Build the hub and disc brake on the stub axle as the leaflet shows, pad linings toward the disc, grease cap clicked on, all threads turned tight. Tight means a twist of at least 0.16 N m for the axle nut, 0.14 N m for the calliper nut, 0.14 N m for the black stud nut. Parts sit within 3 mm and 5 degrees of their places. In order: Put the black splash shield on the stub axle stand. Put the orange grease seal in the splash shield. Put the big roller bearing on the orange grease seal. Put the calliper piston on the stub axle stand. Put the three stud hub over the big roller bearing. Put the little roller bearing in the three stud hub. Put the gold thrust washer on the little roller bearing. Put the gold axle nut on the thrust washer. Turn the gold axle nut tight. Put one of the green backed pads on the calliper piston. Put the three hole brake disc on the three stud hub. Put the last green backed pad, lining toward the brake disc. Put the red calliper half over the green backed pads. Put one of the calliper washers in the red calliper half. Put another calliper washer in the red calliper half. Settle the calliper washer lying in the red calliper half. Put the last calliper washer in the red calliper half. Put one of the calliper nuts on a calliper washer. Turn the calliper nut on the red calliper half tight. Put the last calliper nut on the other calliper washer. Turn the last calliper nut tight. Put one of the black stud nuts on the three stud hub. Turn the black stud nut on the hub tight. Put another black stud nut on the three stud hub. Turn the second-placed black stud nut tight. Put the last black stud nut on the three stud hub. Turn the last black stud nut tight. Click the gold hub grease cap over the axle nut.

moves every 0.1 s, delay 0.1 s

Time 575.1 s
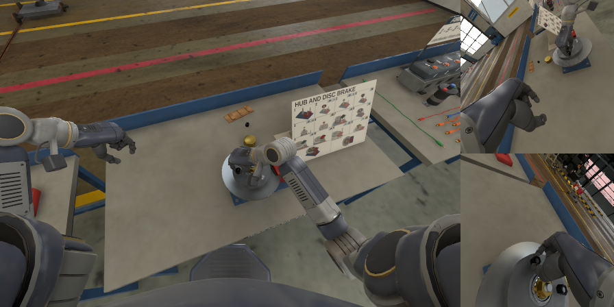C557 R506656330500600500417500555003t512536623i516563625m506545562r490543556l478542551e572628258 L422611319500600500429500429016t515475624i515431625m506457574r490460566l478461559e393609245 E500557

hold
Rt514541474
R503498501501500500500
hold
hold
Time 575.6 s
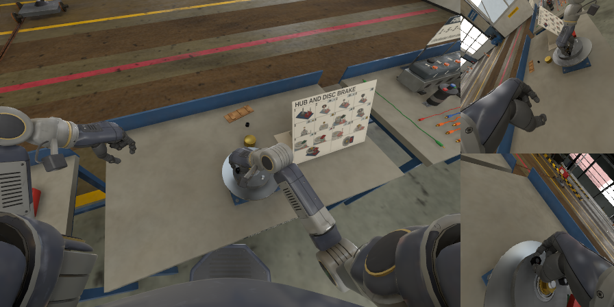C557 R506656330500600500428500569002t510536623i517562625m506545562r490543556l478542551e568630253 L422611319500600500429500429016t515475624i515431625m506457574r490460566l478461559e393609245 E500557

R502498500500500499500t515541474
hold
hold
R502499499500507500500
R502499499500515500500
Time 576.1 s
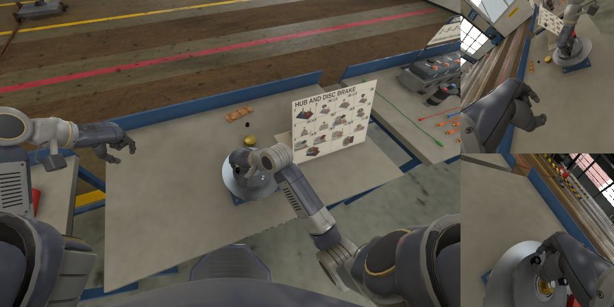C557 R506656330500600500428500569002t511536623i517562625m506545562r490543556l478542551e568629253 L422611319500600500429500429016t515475624i515431625m506457574r490460566l478461559e393609245 E500557

R503499499500518500500
R503499499501516499500t516541474i510454471
R503498499501510499500
R503498499500504500500
hold
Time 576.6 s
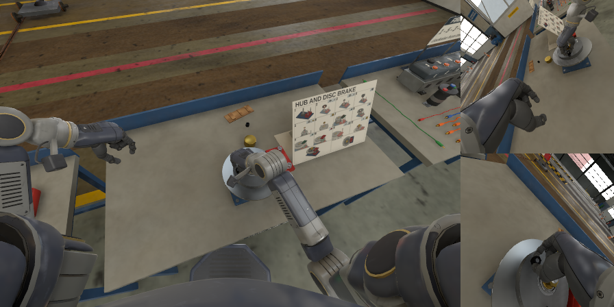C557 R506656330500600501447499585002t511537623i517563625m506545562r490543556l478542551e562631247 L422611319500600500429500429016t515475624i515431625m506457574r490460566l478461559e393609245 E500557

hold
hold
R503499499500508499500
R503499499500515499500t517542474
R503498499500518499500t518542473i510455472
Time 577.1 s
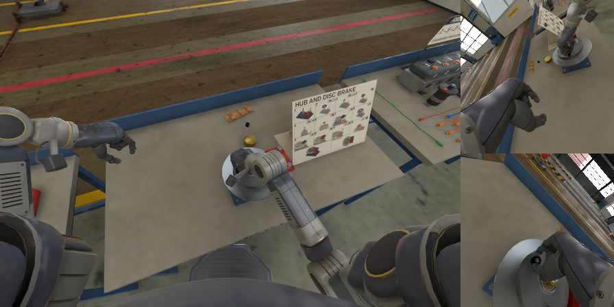C557 R506656330500600500451499587002t510537623i517563625m506545562r490543556l478542551e561631247 L422611319500600500429500429016t515475624i515431625m506457574r490460566l478461559e393609245 E500557

R504498500500517500500
R504499500500511500500
R505498499500505499500
Rt520542473
hold
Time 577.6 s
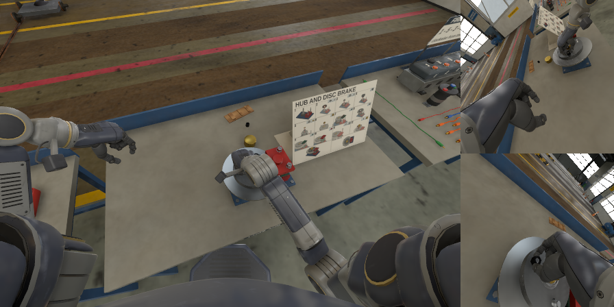C557 R506656330499600501471499596002t510537622i517563625m506545562r490543556l478542551e560631247 L422611319500600500429500429016t515475624i515431625m506457574r490460566l478461559e393609245 E500557

hold
R502499498500500500500
hold
hold
hold
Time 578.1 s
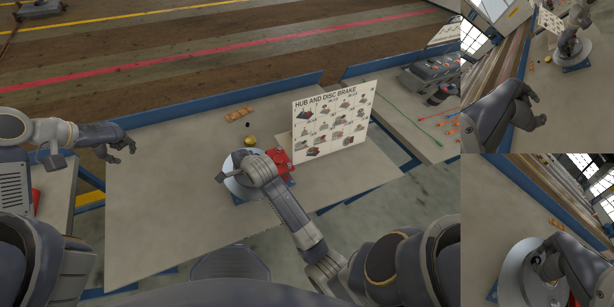C557 R506656330499600501470499595002t510537622i517563625m506545562r490543556l478542551e560631247 L422611319500600500429500429016t515475624i515431625m506457574r490460566l478461559e393609245 E500557

R503499498t513527487i504470486
R504499498499501499500t502505499i500494499
R506499497499502499500t500499500i500501500
Rt500498500i499503500
Rt500497499i500502499
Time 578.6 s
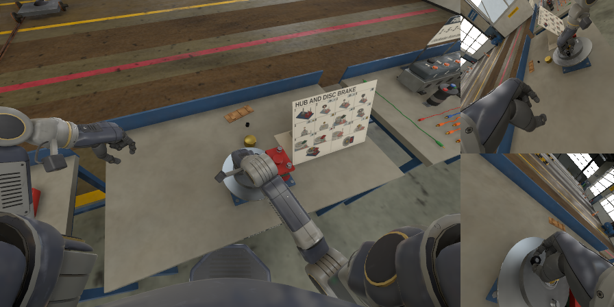C557 R506655330499600501471499596004t510536623i517565626m506545562r490543556l478542551e560631247 L422611319500600500429500429016t515475624i515431625m506457574r490460566l478461559e393609245 E500557

Rt501491500i500503499m500499502r500499501l500499501
Rt503491501i499503499m500499505r500499502
Rt504493502i498503500m500499506r500498506l501498505
Ri497503500m500500506r500499504l501499503
Ri499501500m500500506r500497504l501499506
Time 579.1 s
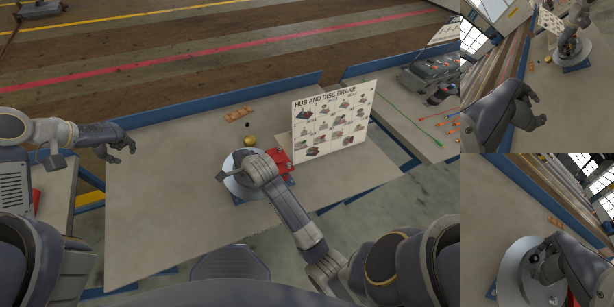C557 R507655330500600500472500596015t512527623i516572625m506544566r490542557l478541552e560631247 L422611319500600500429500429016t515475624i515431625m506457574r490460566l478461559e393609245 E500557

Rt501499500i500497500m500499505r500499505
R500499499i501495500m500500502l500499504
R501496499i500496500m500500502r500501503
R501488498i500497500
R501481498
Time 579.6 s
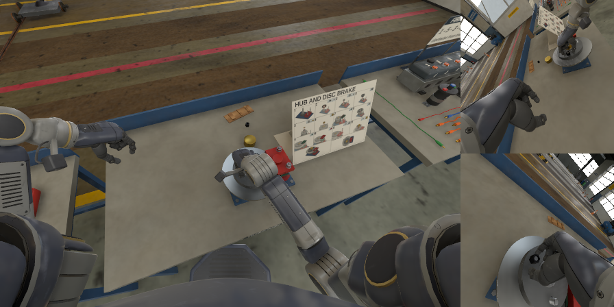C557 R507655330500600500472500596017t515525624i515571625m506544573r490540565l478539559e561631248 L422611319500600500429500429016t515475624i515431625m506457574r490460566l478461559e393609245 E500557

R501477499i500496500
R501479499i500499500
R500488499
hold
hold
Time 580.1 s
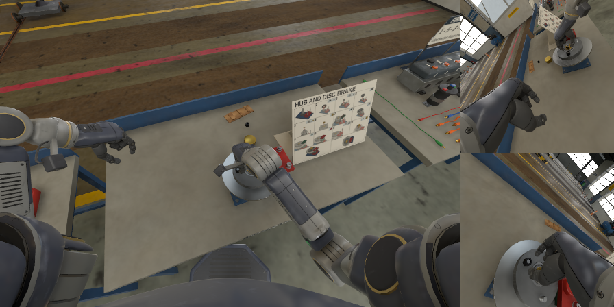C557 R506645330500600500472500596016t515525624i515568625m506544574r490540566l478539559e565630257 L422611319500600500429500429016t515475624i515431625m506457574r490460566l478461559e393609245 E500557

hold
Re509497507
Re519493515
Re524490520
Re526487523
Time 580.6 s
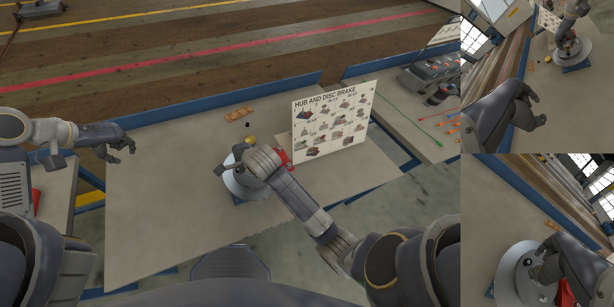C557 R506646330500600500472500596016t515525624i515569625m506544574r490540566l478539559e569628260 L422611319500600500429500429016t515475624i515431625m506457574r490460566l478461559e393609245 E500557

Re527483526
Re526480527
Re525478528
Re523475529
Re521473529
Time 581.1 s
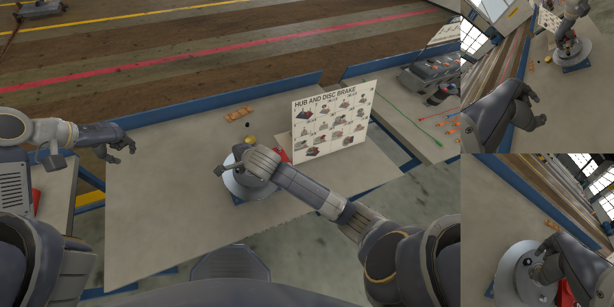C557 R506646330500600500472500596016t515525624i515569625m506544574r490540566l478539559e582619273 L422611319500600500429500429016t515475624i515431625m506457574r490460566l478461559e393609245 E500557

Re518470529
Re515468529
R501499499e511472524
Re505484513
hold
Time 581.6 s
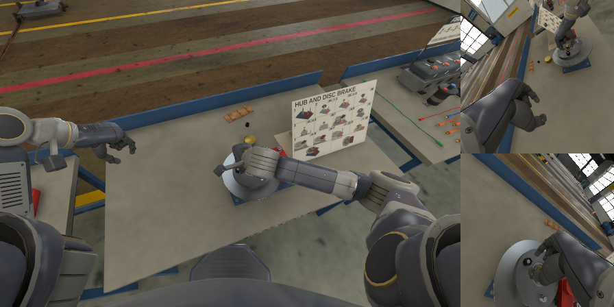C557 R507646330500600500472500596016t515525624i515569625m506544574r490540566l478539559e591603288 L422611319500600500429500429016t515475624i515431625m506457574r490460566l478461559e393609245 E500557

hold
hold
R501500499 B501498498
B506492493
B514482484
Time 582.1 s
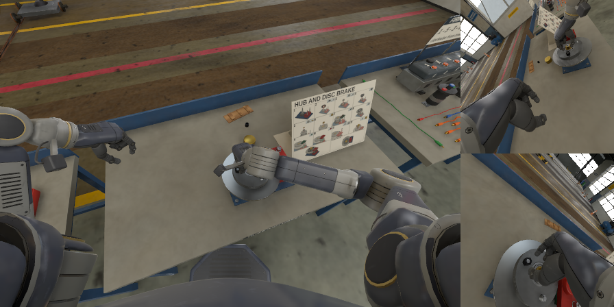C557 R507646330500600500472500596016t515525624i515569625m506544574r490540566l478539559e592602289 L422611319500600500429501429016t515475624i515431625m506457574r490460566l478461559e393609245 E500557

R504500501500500500500 B521471475
B527462467
B531455462
B534450457
B536447455
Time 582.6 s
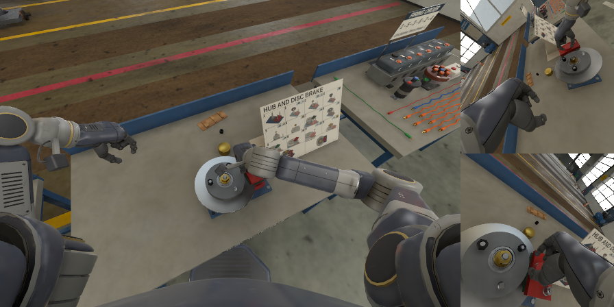C557 R507646330500600500472500596016t515525624i515569625m506544574r490540566l478539559e589602288 L423611319500600500429500429016t515475624i515431625m506457574r490460566l478461559e390609241 E500557

B536447454
B534450456
B532454459
B528459465
L499499497500500500500 B523467471
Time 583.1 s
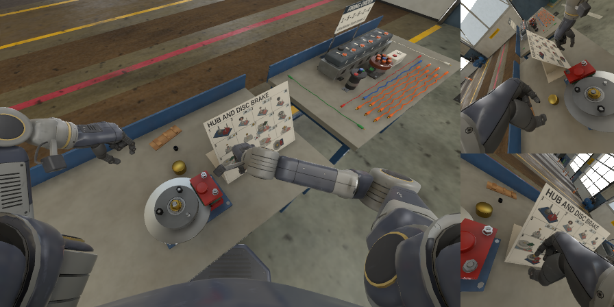C557 R506646330500600500472500596016t515525624i515569625m506544574r490540566l478539559e588602288 L422611319500600500429500429016t515475624i515431625m506457574r490460566l478461559e389609241 E500557

B517476479
B510486488
hold
hold
hold
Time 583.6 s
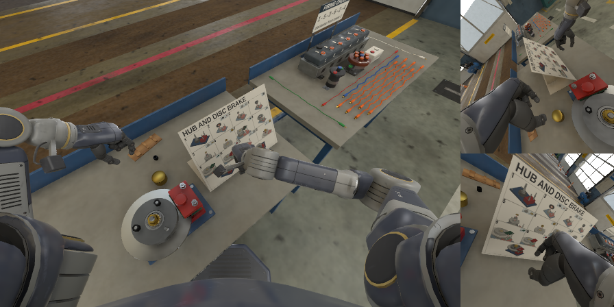C557 R506646329500600500472500596016t515525624i515569625m506544574r490540566l478539559e590602288 L421611318500600500429500429016t515475624i515431625m506457574r490460566l478461559e391609244 E500557

hold
L503500502
hold
hold
hold
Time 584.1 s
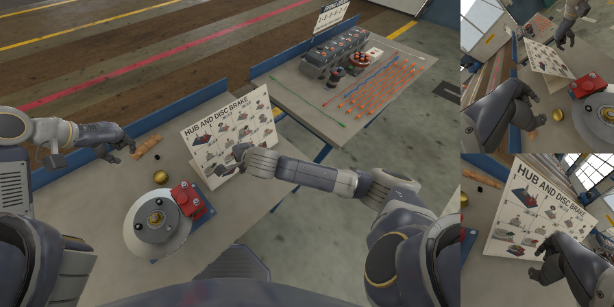C557 R506646330500600500472500596016t515525624i515569625m506544574r490540566l478539559e591602289 L422611319500600500429500429016t515475624i515431625m506457574r490460566l478461559e392609245 E500557

hold
hold
R509495498500499500500 L499508505t500501500i500499500
R521490497500497500500 L498518512500499500500
R535483495500494500500 L497531520500497500500
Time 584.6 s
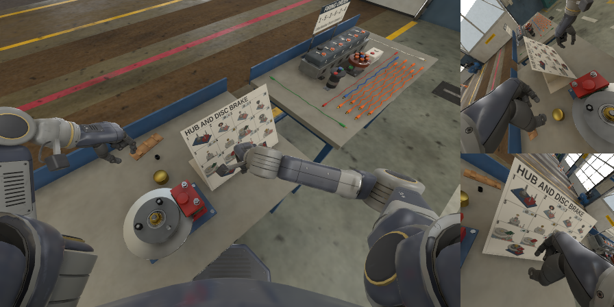C557 R509644330501600500471500596016t515525624i515569625m506544574r490540566l478539559e593602288 L422614321500600500429500429017t515476624i515430625m506457574r490460566l478461559e393609245 E500557

R546477492500492500500e545472471 L494541527500495500500
R554473489500489500500e552461460 L492549533500494500500
R559471489500487500500e551452450 L491554536501494501500
R560471489499486500500 L491556536501494501500
R560470489499485500500 L490556537501493501500e508505515
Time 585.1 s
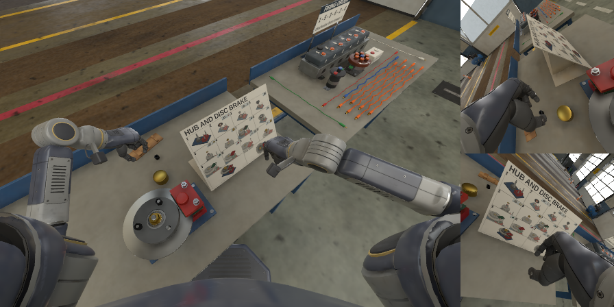C557 R536631326501600501453500588016t515525624i515569625m506544574r490540566l478539559e616585270 L417639338500600499436500423018t515476624i515430625m506457574r490460566l478461559e399615248 E500557

R559470490499485500500 L490556537501492500500e506502519
R559470490499486500500e509462443 L490556537501493500500e506500523
R555472491500488500500e501483451 L490552535501494501500e505498526
R549475492500490501500e498495463 L491546532501495501500e505496528
R537480493500493501500 L493535524502496500500e505496524
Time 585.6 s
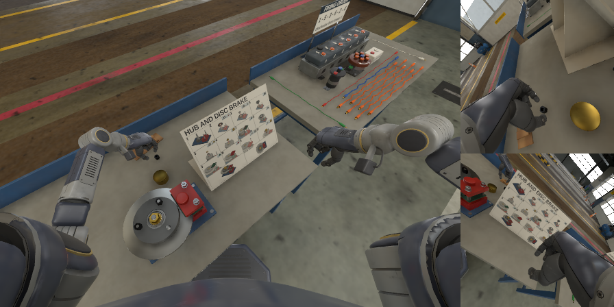C557 R567615321501600501433500575016t515525624i515569625m506544574r490540566l478539559e626562239 L412668357500600499446499416018t515476624i515430625m506457574r490460566l478461559e403615260 E500557

R524487495499495500500 L496523516502497500500
R511494497 L497511508
R503498498
R500499498500500500500
hold
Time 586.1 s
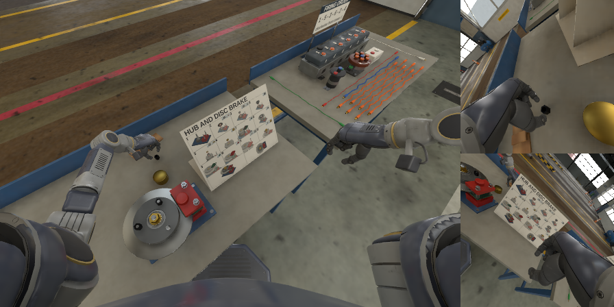C557 R576611320500600500429500570016t515525624i515569625m506544574r490540566l478539559e625562231 L410677363500600500449500414018t515476624i515430625m506457574r490460566l478461559e404614267 E500557

hold
hold
hold
R499500500
hold
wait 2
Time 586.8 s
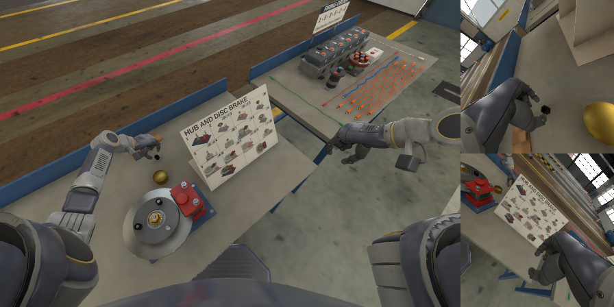C557 R576611320500600500429500570016t515525624i515569625m506544574r490540566l478539559e625562232 L410677363500600500449500414018t515476624i515430625m506457574r490460566l478461559e404614267 E500557

L500506499
L501513500
L501516500
L500514500
L500508499
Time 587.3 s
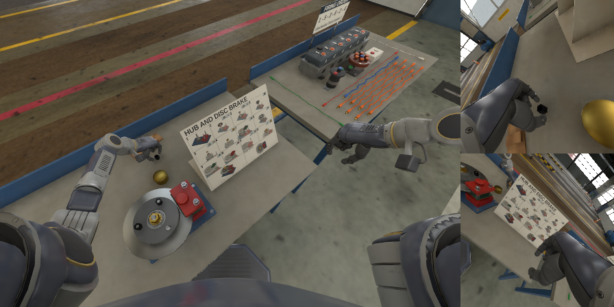C557 R576611320500600500429500570016t515525624i515569625m506544574r490540566l478539559e625562232 L410683364500600500449500414018t515476624i515430625m506457574r490460566l478461559e406615268 E500557

hold
hold
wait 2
L499500499
hold
L499499500
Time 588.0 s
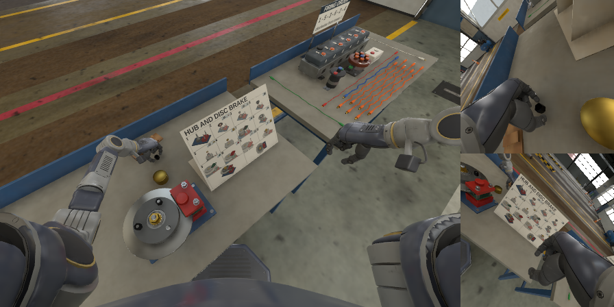C557 R576611320500600500429500570016t515525624i515569625m506544574r490540566l478539559e625562232 L410684364500600500449500414018t515476624i515430625m506457574r490460566l478461559e406615269 E500557

hold
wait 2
Lt500494500i500504500
hold
Lt500495500i500505500
Lt500495500i500505500
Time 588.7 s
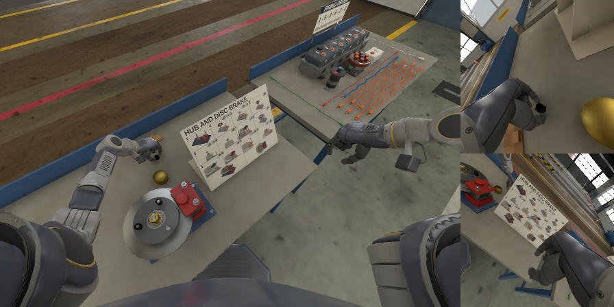C557 R576611320500600500429500570016t515525624i515569625m506544574r490540566l478539559e625562232 L410684364500600500449500414012t515472625i515433625m506457574r490460566l478461559e406615269 E500557

Lt500496500i500505500
Lt500496500i500505500
Lt500499499i500502499
Lt500492497i501508497m500500499r500500499l501500499
Lt501484495i502515495m500500497r500500497l501500497
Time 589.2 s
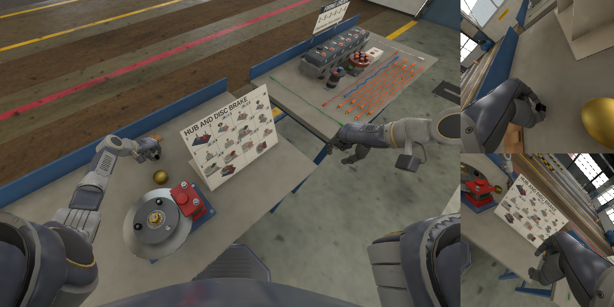C557 R576611320500600500429500570016t515525624i515569625m506544574r490540566l478539559e625562232 L410684364500600500449500414006t515469625i515437626m506457574r490460566l478461559e406615269 E500557

Lt502480493i503518493
Lm500500497r500500497l501500497
Lm500500497r500500497l501499497
Li503518494m500500497
Lm500500497r500500497l500500498
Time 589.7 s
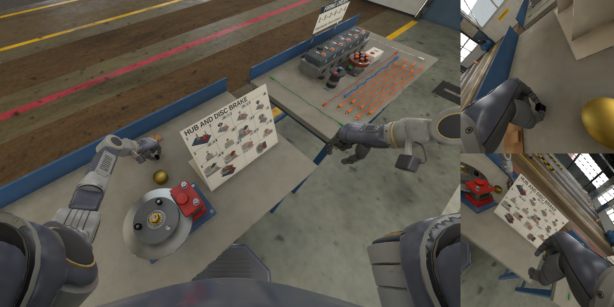C557 R576611320500600500429500570016t515525624i515569625m506544574r490540566l478539559e625562232 L410684364500600500449500414004t515467624i515439625m506456570r490460562l479461555e406615269 E500557

Lm500500497l500500498
L501495498500503500500m500500497r500499497
L502488496500507500500
L508480489500514500500m500500497l500499499
L519473478500522500500
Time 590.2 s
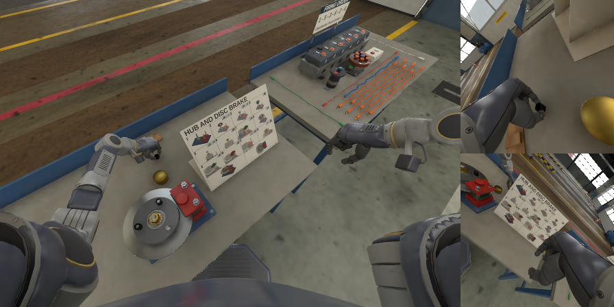C557 R576611320500600500429500570016t515525624i515569625m506544574r490540566l478539559e625562231 L410682363500600500445500417004t515467624i515438625m506456566r490459558l479460552e405614269 E500557

L530471467500527500500m500499498r499499499l500499499e493501484
L538473458500529500500e496504480
L542475455499530500500e499505482
L542477456499532500500m500499499r500499499l500499499e499503489
L541477460499534499500e497499498
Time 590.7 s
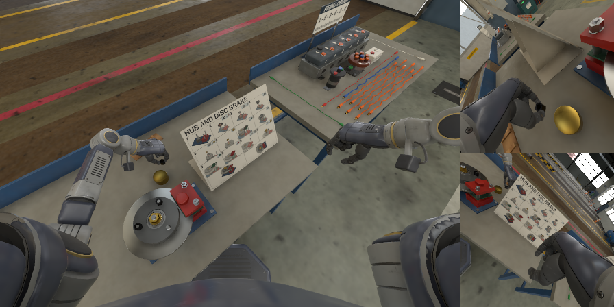C557 R576611320500600500429500570016t515525624i515569625m506544574r490540566l478539559e625562232 L427668346499600501412500452005t515467624i515438625m506455563r490458557l478459551e403616260 E500557

L541475464499534499500e496495506
L540472470499534500500
L540469476499535500500
L540465483499533499500
L539462491499530499500
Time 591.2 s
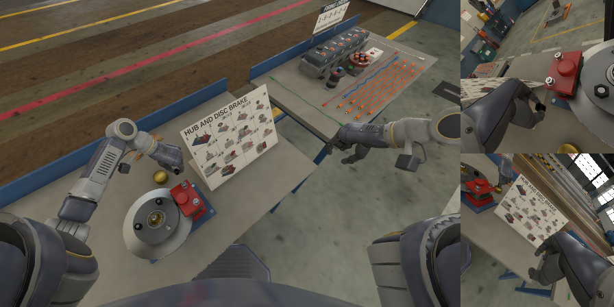C557 R576611320500600500429500570016t515525624i515569625m506544574r490540566l478539559e625562232 L449654329499600501401499513005t515467624i515438625m506455562r490457556l478458551e401613264 E500557

L533466497499524500500
L524474500500516500500
L513483501500508499500e502488520
hold
L500499499
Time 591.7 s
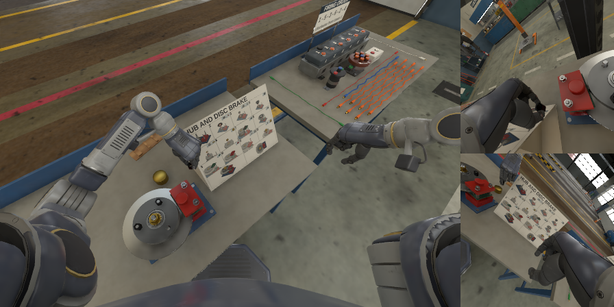C557 R576611320500600500429500570016t515525624i515569625m506544574r490540566l478539559e625562231 L464638327500600500413500550005t515467624i515438625m506455562r490457556l478458551e402605282 E500557

L499500498500500500500
hold
B497501500
B488504500
B474509499
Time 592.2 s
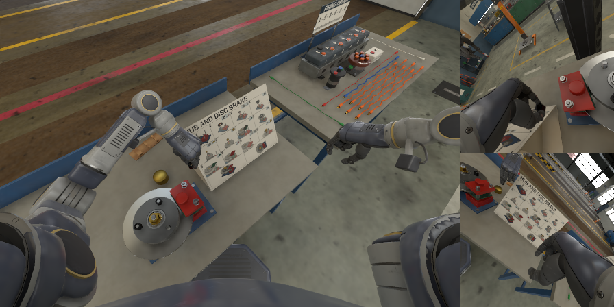C557 R576611320500600500429500570016t515525624i515569625m506544574r490540566l478539559e625562231 L464638327500600500413500550005t515467624i515438625m506455562r490457556l478458551e402604282 E500557

B462514498
B452518498
B446520499
B443520499
B445520498
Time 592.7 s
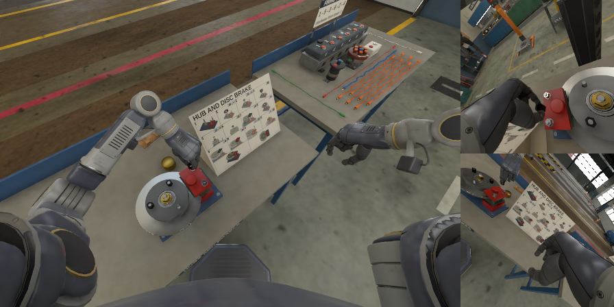C557 R575610319500600500429500570016t515525624i515569625m506544574r490540566l478539559e625562230 L464637326500600500413500550005t515467624i515438625m506455562r490457556l478458551e402604281 E500557

B450518498
B458515499
B468511499
B481507499
B493503500
